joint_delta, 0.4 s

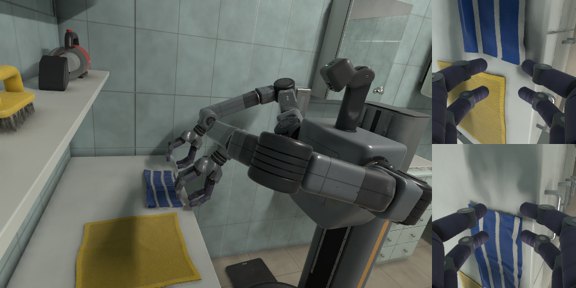R joints 49 126 -68 122 -77 32 1, 487 -524 920, 58 -3 -82, -81 4 -58, 44, tips 22 -32 176, 22 31 176, -22 33 176, -22 -33 176. L joints 106 0 -100 99 -112 82 -79, 494 -208 919, 58 -3 -81, -81 3 -58, 46, tips 22 33 176, 22 -33 176, -22 -32 176, -22 32 176. Torso joints 554. Camera 690 588 1445, -32 -88 -35, -95 30 11

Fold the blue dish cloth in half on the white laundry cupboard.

R542539503518539542468501t500500500i500501500m500500500r500500500 L523505531512529527495499t500500500i500499500m500500500r500501500
